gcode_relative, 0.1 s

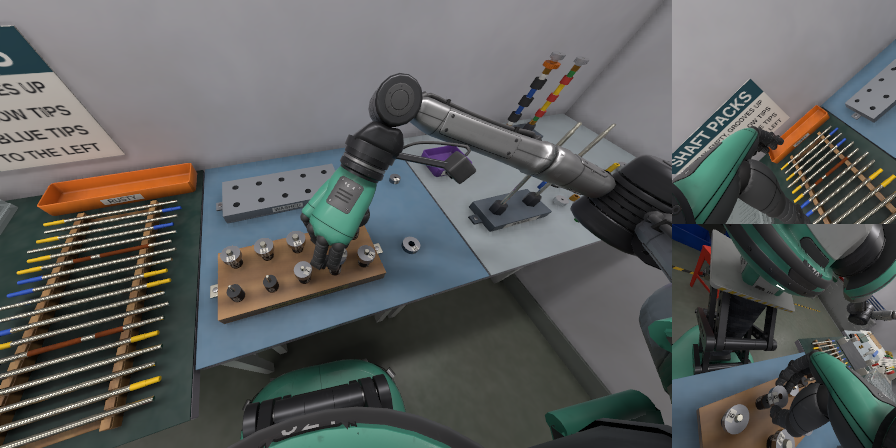R 336 -61 99, 4 6 -100, -73 69 1, 24, tips 15 26 124, 24 66 126, 6 65 125, -10 43 56, -22 42 51. L 408 386 247, 0 0 -100, -100 0 0, 96, tips 15 12 123, 21 -106 124, 4 -106 125, -13 -107 122, -28 -104 102. Camera 165 -15 420, 57 -14 -81, -18 -98 4

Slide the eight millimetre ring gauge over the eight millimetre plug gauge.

T1 G91 G1 X0.2 Y1.1 Z-2.8 A0.0 B0.0 C0.0 S9.3
